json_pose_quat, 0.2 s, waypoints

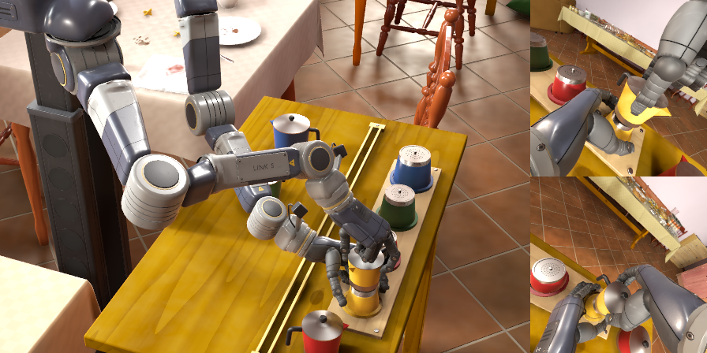R 587 -143 126, 0 -1 -100, 100 0 0, 56, tips 15 11 124, 24 83 125, 6 83 125, -10 43 56, -22 42 51. L 586 -141 40, 64 -60 -48, -68 -73 0, 76, tips 15 -1 125, 23 -92 126, 6 -92 125, -10 -40 66, -21 -39 59. Base. Camera 825 -1300 1159, -29 76 -59, 93 36 0
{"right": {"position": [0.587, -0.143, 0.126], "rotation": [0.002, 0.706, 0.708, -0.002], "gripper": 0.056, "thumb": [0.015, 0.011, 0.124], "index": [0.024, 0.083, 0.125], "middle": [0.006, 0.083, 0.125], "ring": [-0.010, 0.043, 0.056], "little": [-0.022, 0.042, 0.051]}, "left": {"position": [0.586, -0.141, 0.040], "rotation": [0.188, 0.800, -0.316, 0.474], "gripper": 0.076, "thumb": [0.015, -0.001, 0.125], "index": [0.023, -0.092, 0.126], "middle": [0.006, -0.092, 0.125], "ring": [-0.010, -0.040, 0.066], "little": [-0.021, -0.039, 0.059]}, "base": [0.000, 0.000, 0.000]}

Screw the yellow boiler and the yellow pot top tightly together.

{"right": {"position": [0.587, -0.142, 0.121], "rotation": [-0.001, 0.705, 0.709, 0.000], "gripper": 0.042, "thumb": [0.019, 0.056, 0.110], "index": [0.021, 0.058, 0.121], "middle": [0.006, 0.060, 0.119], "little": [-0.021, 0.042, 0.052]}, "left": {"position": [0.587, -0.141, 0.040], "rotation": [0.188, 0.801, -0.315, 0.473], "ring": [-0.010, -0.041, 0.066]}}
